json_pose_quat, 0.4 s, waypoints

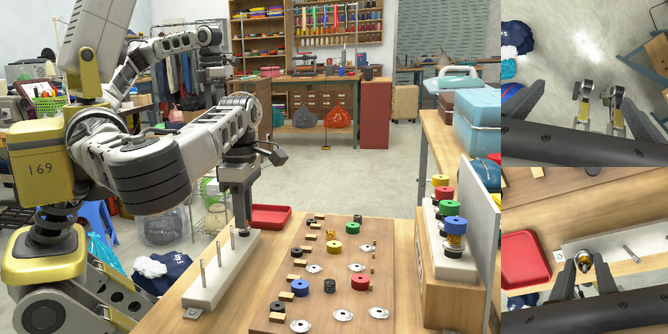R 290 -305 57, 0 0 -100, -65 -76 0, 26. L 404 199 212, 0 0 -100, 0 -100 0, 110. Base. Camera 32 -1014 377, 35 89 -27, 92 -38 -6
{"right": {"position": [0.290, -0.305, 0.057], "rotation": [0.000, 0.937, -0.348, 0.000], "gripper": 0.026}, "left": {"position": [0.404, 0.199, 0.212], "rotation": [0.001, 1.000, 0.000, 0.000], "gripper": 0.110}, "base": [0.000, 0.000, 0.000]}

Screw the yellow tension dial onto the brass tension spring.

{"right": {"position": [0.291, -0.306, 0.073]}}
